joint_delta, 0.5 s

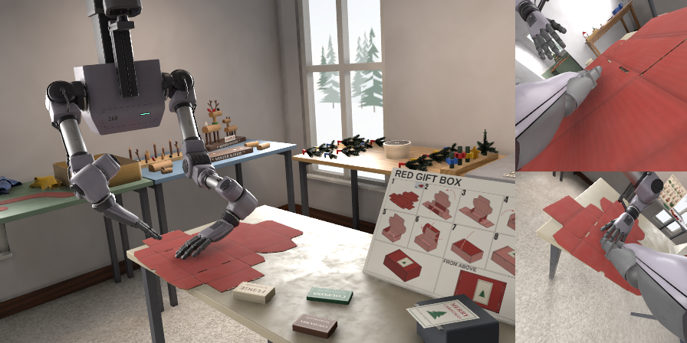R joints 33 -1 82 29 -113 -81, 541 -206 854, 1 -18 -98, -5 98 -18, 29, tips 55 104 74, 30 143 97, 5 154 102, -20 147 96, -44 123 85. L joints 26 -6 63 45 -87 -89, 517 60 724, 1 -24 -97, 0 97 -24, 30, tips 56 -104 74, 30 -143 97, 5 -154 101, -20 -144 98, -45 -123 84. Torso joints 442. Base. Camera 1934 -520 1366, -85 48 -23, 51 86 -9

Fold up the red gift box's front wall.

R425575543640587555499t501500500i500500500m500500500r500500500l500500500 L481484521458512521484i500503503m500513513r500502502l500500500 B500500500
